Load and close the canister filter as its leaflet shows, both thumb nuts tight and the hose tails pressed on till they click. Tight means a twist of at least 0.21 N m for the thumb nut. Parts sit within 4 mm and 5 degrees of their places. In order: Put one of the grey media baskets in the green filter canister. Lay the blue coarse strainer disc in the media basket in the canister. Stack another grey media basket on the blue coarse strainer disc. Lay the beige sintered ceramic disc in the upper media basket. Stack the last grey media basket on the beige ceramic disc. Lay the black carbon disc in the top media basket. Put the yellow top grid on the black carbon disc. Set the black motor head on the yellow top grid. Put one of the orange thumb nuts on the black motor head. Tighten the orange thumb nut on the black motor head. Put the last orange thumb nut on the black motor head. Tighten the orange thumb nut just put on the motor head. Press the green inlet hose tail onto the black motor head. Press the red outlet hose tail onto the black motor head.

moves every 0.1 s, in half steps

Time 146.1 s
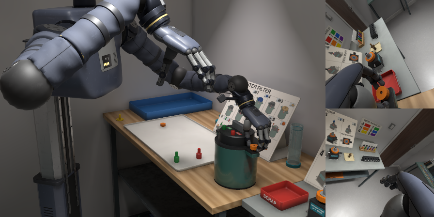C518 R512552467500600500595500470096t515488623i521606624m504606625r487607622l472604602e436542425 L578634564500600500432500573032t515476624i524429626m507429625r490460566l479461560e513593644

L499500498500400500500
L500502500500400500500t500501500
L502502499503400500500
L500502497503404500500t500494500i500507500m500506500
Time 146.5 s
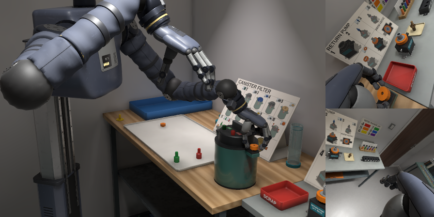C518 R512552467500600500595500470096t515488623i521606624m504606625r487607622l472604602e436542425 L578633564500600499400501507033t515477624i524429626m507429625r490460566l479461560e508602631

L499502498501412502500t500490500m500511500
L497502500501426502500t501499500i500507499m500506500
L500500500503450500500t502498500m500502500
L502502499503470500500t503493498i500504499m499501499
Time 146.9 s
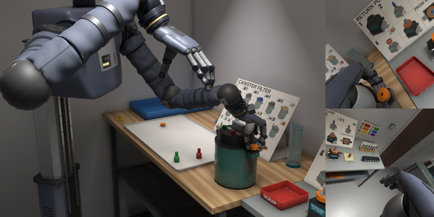C518 R512552466500600500595500470096t515488623i521606624m504606625r487607622l472604602e436542426 L578633564501600499410501456023t513475625i524437625m507437626r490460566l479461560e507604616

Lt503486497i499506499m499504498r500500497l500500498
L502502499501500502500t504480495i499508498m499506497l501500497
L502502499501510502500r500500497
L502502499501524502500t505480495i499509497m500505498r500500497l501499497
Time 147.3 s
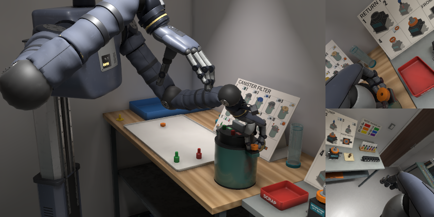C518 R512552467500600500595500470096t515488623i521606624m504606625r487607622l472604602e436542425 L578633564501600500412501453019t512473624i524438625m506440624r490460563l479461557e507604614

L502502499501548502500r500500497
L502502499501572502500t504481495r500500497l500500498
L502502499501590502500r500499497l500500498e508482588
L500502500501600502500
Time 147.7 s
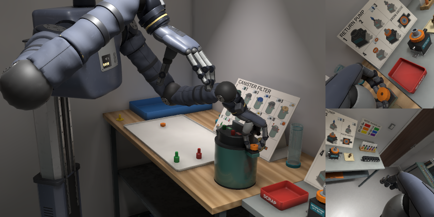C518 R512552467500600500595500470096t515488623i521606624m504606625r487607622l472604602e436542425 L578633564501600500400501499019t513473625i524438625m506440624r490460559l479460554e507603628

L500502500500602503500i498510497r500499498l500499498
L499502498500602503500
L497502500501600502500
L498502501500598500500t502483495i498512496r499499499l500499499
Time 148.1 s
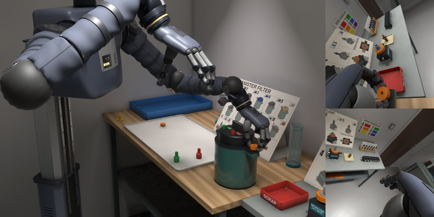C518 R512552467500600500595500470096t515488623i521606624m504606625r487607622l472604602e436542425 L578633563501600501426500568019t514472624i524436626m506439624r490459557l479459552e512594643

L498502501500598503500
L497502502500598503500
L497502502500600503500r500499499
L497502502500602503500
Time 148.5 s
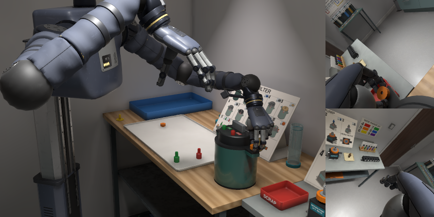C518 R512552466500600500595500470096t515488623i521606624m504606625r487607622l472604602e436542425 L578634563501600501489499599019t514471624i524436626m506439624r490458556l478459552e520586640

L498502504498604501500
L497502505500602500500
L497500505501594502500
L498500507501582502500
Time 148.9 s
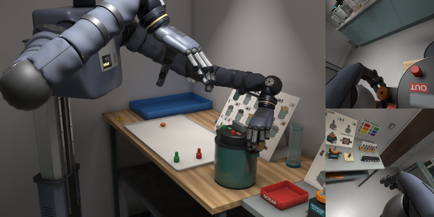C518 R512552466500600500595500470096t515488623i521606624m504606625r487607622l472604602e436542425 L578634563501600500558500581019t513471624i524436626m506438624r490458556l478459551e530578623

L499500508501560502500
L499500508501540502500t502489497i498510497m500505498
L499500508501522502500t501496499i499503499m500502499
L499500508500510500500t500501500i500499500m500499500
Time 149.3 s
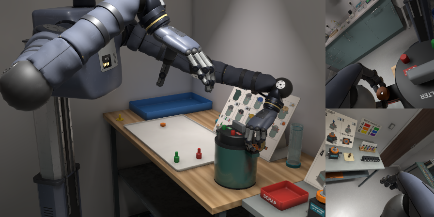C518 R512552466500600500595500470096t515488623i521606624m504606625r487607622l472604602e436542425 L578634563500600500581500559020t513471624i524435626m506438625r490458556l478459551e533572611

Lt500502500i500498500m500498500
Lt500503500i500497500m500497500
L499500506501502502500t501504500i500496500m500497500
Lt502504500i500495499m501495500r500500503l500501502
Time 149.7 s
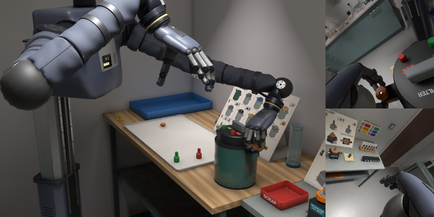C518 R512552467500600500596500470096t515488623i521606624m504606625r487607622l472604602e436542426 L578634563501600500582499558027t513475624i524431626m505433625r490458556l478459551e534572611

Li500498499m501495500r500501504l501502506
Lm501495500r500500505
Lt501500500m500498500r500500504l500501502
L500500500500492500500m500501500r500500503l500500502
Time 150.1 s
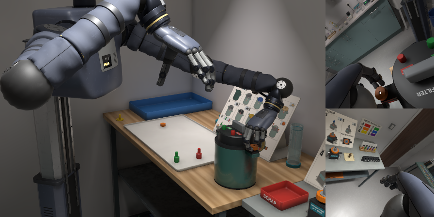C518 R512552467500600500596500470096t515488623i521606624m504606625r487607622l472604602e436542426 L578634564500600500582500557033t514477624i524429625m506428625r490458562l479461557e534572611

L500500500500478500500
L498500501498456501500r500500502
L500500503498430501500l500500502
L500500503500414500500
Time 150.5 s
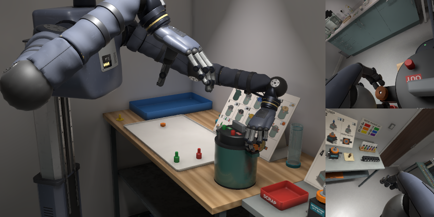C518 R512552466500600500595500470096t515488623i521606624m504606625r487607622l472604602e436542425 L578634564500600500559500581032t515477624i524429625m506430625r490458564l478461559e530578622

L500498503499406498500r500501501l501500501e457540595
L500498500499402498500
L499500498500402500500r500501501
L499500498500402500500
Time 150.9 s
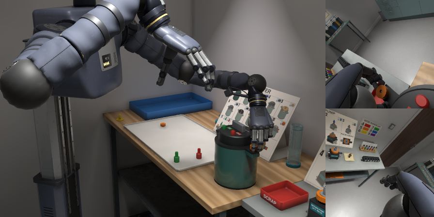C518 R512552467500600500595500470096t515488623i521606624m504606625r487607622l472604602e436542425 L578634564500600501491499600032t515477624i524429625m506430625r490459565l479461560e521586640

L498500497498404501500e456536532
L498500497497406500500e454548506
L498502501500404500500
L500500500500402500500
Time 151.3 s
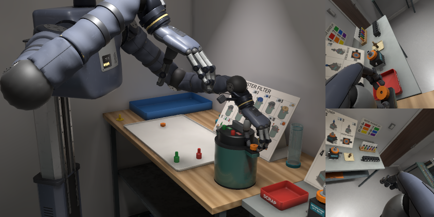C518 R512552467500600500595500470096t515488623i521606624m504606625r487607622l472604602e436542426 L578634564500600500428500569032t515476624i524429625m506430625r490460566l479461560e511594643

L502500499502400499500
L502500499503400500500
L499502498501400502500
L499502498501404502500t500493500i500506500m500507500
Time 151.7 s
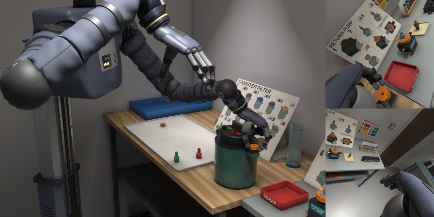C518 R512552467500600500595500470096t515488623i521606624m504606625r487607622l472604602e436542425 L578633564500600499400500503032t515477624i524429625m506430625r490460566l479461560e507603629

L499502498503414500500t500497500i500503500m500502500
L499502498503432500500t501494499i499500500r500500499l500500499
L500502500502454503500t503489497i499501499m500501499r500500497l500500497
L500500500502474503500t503484496i499504499m500505498
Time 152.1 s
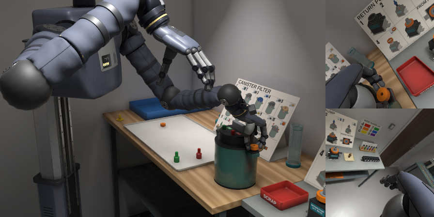C518 R512552467500600500595500470096t515488623i521606624m504606625r487607622l472604602e436542426 L578634564500600499411500454026t513474624i523432625m506433625r490460564l479461558e506605614

L502500499501488502500t503485496r500500497l501500497
L504500499501500502500t503484496i500505499m500505499r500500497l501499498
L504500502501512502500t504485496i500506499l501499498
L504500502501530502500t504484496r500500497l500500498
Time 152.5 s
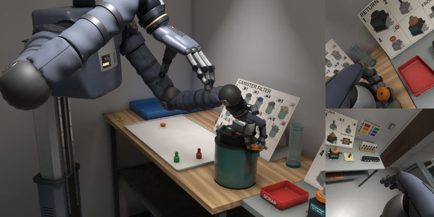C518 R512552466500600500595500470096t515488623i521606624m504606625r487607622l472604602e436542426 L578634564500600499412500452020t513471624i524435624m506437623r490460561l479460555e506605613

L504500499501552502500l500500498
L504500499501574502500r500499497l500500498e505490575
L503502500501590502500l500499498
L503502500500598500500
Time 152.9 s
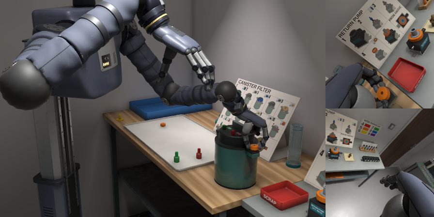C518 R512552467500600500595500470096t515488623i521606624m504606625r487607622l472604602e436542425 L578634564500600500400500501020t513471624i524435625m506437624r490459558l479460552e506603628

L502502499498602501500r499499499l500499499
L502502499500602503500l500499499
L502502499500602503500t502486496m500503499r500499499
L499500498498600501500t502484496i498509498m499505499r500499499
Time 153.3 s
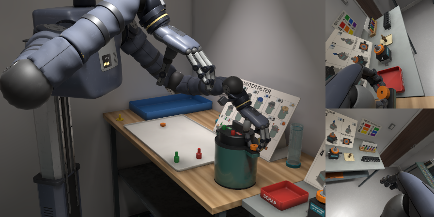C518 R512552467500600500595500470096t515488623i521606624m504606625r487607622l472604602e436542425 L578634564500600501428500569019t514470624i524434625m506437624r490458556l478458551e511595642

L499500498498596501500
L500502500500596500500
L498502501500598500500
L497500500500600500500
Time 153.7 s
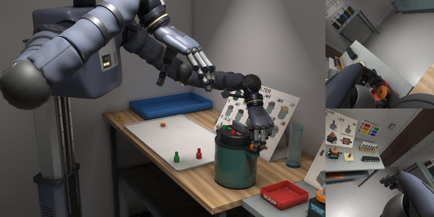C518 R512552467500600500595500470096t515488623i521606624m504606625r487607622l472604602e436542425 L578634564501600500492500600019t514469624i523433625m505437624r490458556l478458551e520586640

L497502500501600502500
L497502502501598502500t502486495i499511497m501506497r500499500
L497500502500588500500
L495500504500572500500
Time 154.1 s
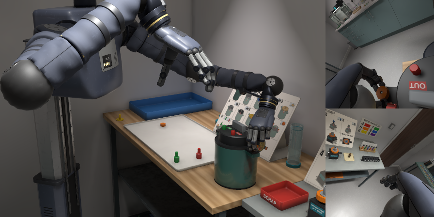C518 R512552466500600500595500470096t515488623i521606624m504606625r487607622l472604602e436542425 L578634563500600499559500581019t512469624i523434625m506437624r490457556l478458551e530578622

L497500505500550500500
L498500507503532500500t502490498i500505499m500503499
L498500507503516500500t501498500i500501500m500501500
L498500507502506499500t501501500i500498500m500499500
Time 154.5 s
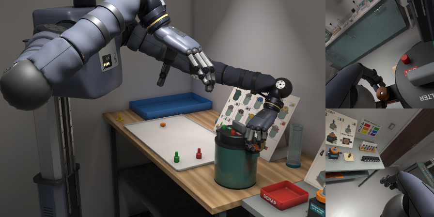C518 R512552466500600500595500470096t515488623i521606624m504606625r487607622l472604602e436542425 L578634563499600499578501562020t511471624i524434625m506436624r490457556l478458551e533573612

Lt501502500i500497500m500498500
Lt501503500i500496500m500496500
L499500506502500499500t501503500
Li500499500m500498500
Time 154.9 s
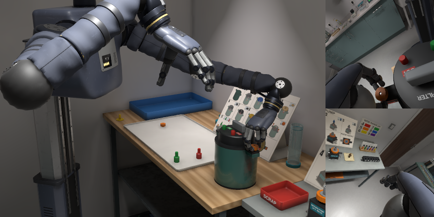C518 R512552467500600500596500470096t515488623i521606624m504606625r487607622l472604602e436542426 L578634564500600500579500561028t512474624i523430625m506432625r490457556l478458551e533573613

hold
Lm500500499
L502502499
hold
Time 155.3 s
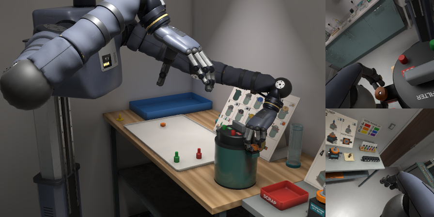C518 R512552467500600500596500470096t515488623i521606624m504606625r487607622l472604602e436542425 L578634564500600500579500561029t512475624i523430625m506431624r490457556l478458551e533573613

L502500499
hold
hold
L500498500500484500500
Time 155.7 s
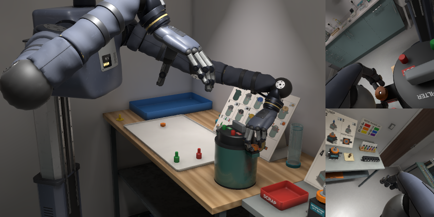C518 R512552466500600500595500470096t515488623i521606624m504606625r487607622l472604602e436542426 L578634563500600500578500562029t512475624i523430625m506431624r490457556l478458551e533573612

L500500500500464500500
L500502503500436500500t501501500m500500501r500501502l500501501
L500500503500412500500t502502500m500499501r500502506l500500503
L498498504500398500500t502502500i500499500m500499501r500501504l500501504
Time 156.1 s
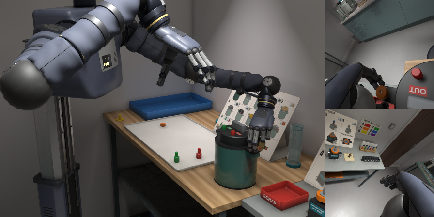C518 R512552467500600500595500470096t515488623i521606624m504606625r487607622l472604602e436542425 L578634564500600501535499594031t513476624i523430625m506430625r490458560l478459553e528581627

L498498501499392498500t502501500r500503504l501503504e449538596
L499500498497394500500r500502503l501502504e446538573
L498500497497396500500r500501503l501501503e436558532
L499500498500398500500r500500502e438562505
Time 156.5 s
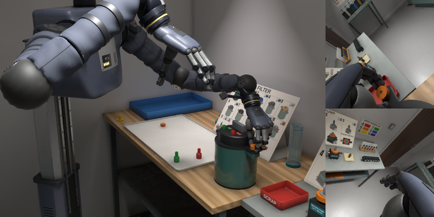C518 R512552467500600500595500470096t515488623i521606624m504606625r487607622l472604602e436542426 L578634564500600500458500591032t514476624i524429625m506430625r490460564l479461558e516591641

L500500500500398500500r500500502l500500502
L500502500500396500500
L499500498500394500500r500499501
L500500500503390500500
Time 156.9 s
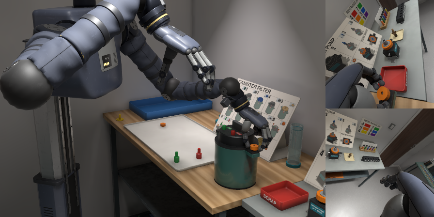C518 R512552467500600500595500470096t515488623i521606624m504606625r487607622l472604602e436542426 L578633564500600499406500535032t515477624i524429625m506430625r490460566l479461559e506601636

L502502499503390500500t500499500i500501500m500501500
L500502497503398500500t500491500i500510500m500509500
L499502498503410500500t501497500i500501500m500501500e504504415
L499500498503432500500t502492498i500502499m500501499r500500498l500500498e515492442
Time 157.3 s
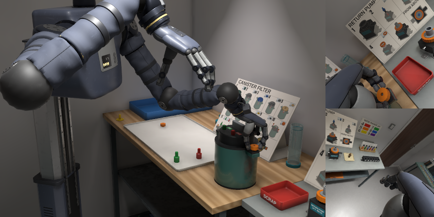C518 R512552466500600500595500470096t515488623i521606624m504606625r487607622l472604602e436542426 L578634564500600499406500465026t513475624i524434625m506434625r490460566l479461559e503606617

L502500499503456500500t503487496i499502498m500502498r500500497l501500497
L503502500501476502500t503485496i499505499m500505498r500500497
L503500500t504484496i499505499m500506498r500500497l501499497
L503500500501504502500t504484496i500505499r500500497
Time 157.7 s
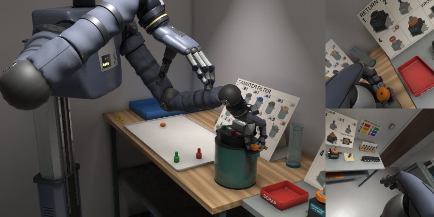C518 R512552466500600500595500470096t515488623i521606624m504606625r487607622l472604602e436542426 L578634564500600499412500452021t512472623i523435624m506437623r490460562l479460556e505606612

L504500499503516500500r500500497l500500498
L504500499501536502500i500506499r500500497l500500498
L503500500501558502500l500500498e504494560
L503500500501578502500t504484496r500499498l500499498
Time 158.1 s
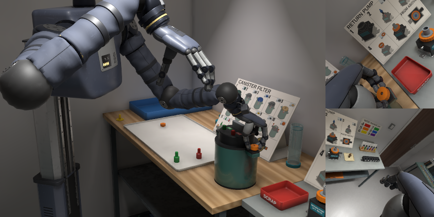C518 R512552467500600500595500470096t515488623i521606624m504606625r487607622l472604602e436542426 L578634564500600500402500482020t513472624i524435625m506438623r490460558l479460553e505605619

L503500500501592502500i499506498
L503500500500598500500m500503500r499499498l500499499
L502502499500600500500t502485496r499499499l500499499
L502502499498600501500
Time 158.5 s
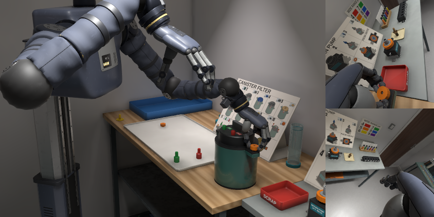C518 R512552467500600500595500470096t515488623i521606624m504606625r487607622l472604602e436542425 L578634564500600501414500551020t514471624i524434625m506438624r490458557l478459551e507600637

L502500499500600503500r500498499
L500502500500600503500t501484496i498510498m500505498
L499502498498598501500
L499500498498598501500
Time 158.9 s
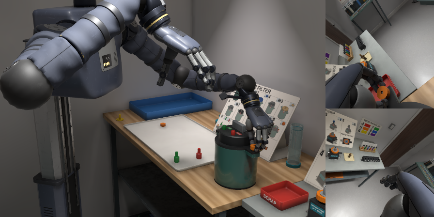C518 R512552467500600500595500470096t515488623i521606624m504606625r487607622l472604602e436542425 L579634564500600500471500596020t514470624i523434625m506437624r490457556l478459551e516590642

L498500501500598500500
L498502501500598500500
L497502502500598500500
L497500502500592500500t500487496
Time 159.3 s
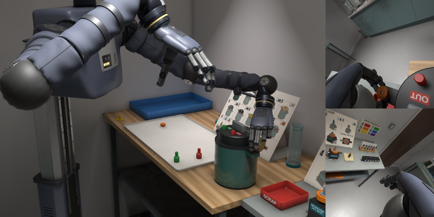C518 R512552466500600500595500470096t515488623i521606624m504606625r487607622l472604602e436542425 L579634563500600500542500591020t513470624i523434626m506437624r490457556l478459551e526583630

L497500502500582500500
L498500504501562502500
L498500504503542500500t502489497i499509498
L499500506502524499500t501495499i500504499m500502499
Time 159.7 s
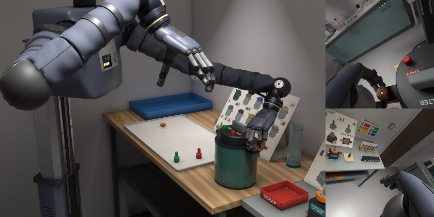C518 R512552466500600500595500470096t515488623i521606624m504606625r487607622l472604602e436542425 L578634563499600500575501566020t512471624i523434626m506437624r490457556l478459551e532575615

L499500506502512499500t501500500i500499500m500499500
Lt500501500i500498500m500498500
Lt501502500i500497500m500498500
Lt501504500i500496500m500497500
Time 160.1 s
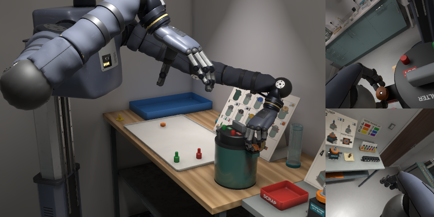C518 R512552467500600500596500470096t515488623i521606624m504606625r487607622l472604602e436542425 L578634563499600500577500564025t513473624i524431626m506433625r490457556l478459551e533574613

hold
Lm500498500
L500502500499488498500t500501500
L500502503499472498500
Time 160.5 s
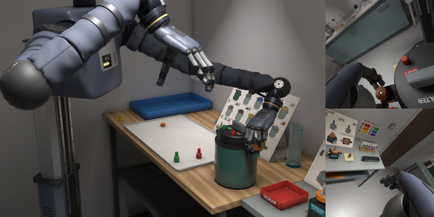C518 R512552466500600500596500470096t515488623i521606624m504606625r487607622l472604602e436542426 L578634564500600500573500569031t513476624i524429626m506431625r490457556l478459551e532575614

L500502503500446500500t501501500r500501502l500501502
L500500503500418500500i500501500r500500504l500501503
L500500503499400498500t501501500m500499500r500502505
L498500501499394498500r500501504
